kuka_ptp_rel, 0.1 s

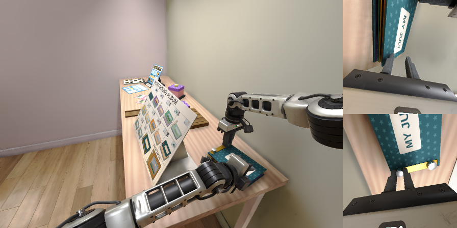R joints 93 27 -122 43 -65 72 168, 599 -305 847, 0 0 -100, -39 92 0, 18. L joints 46 -12 -73 70 -148 34 100, 432 -300 857, 35 -82 -46, 18 -42 89, 30. Torso joints 377. Base. Camera 130 -8 1276, 87 -8 -49, -9 -100 0

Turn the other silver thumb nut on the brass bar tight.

R: PTP_REL {A1 -0.01, A2 0.05, A3 0.07, A4 0.08, A5 -0.11, A6 -0.02, A7 -0.60}
R: GRIP(0.3)
L: GRIP(30.4)
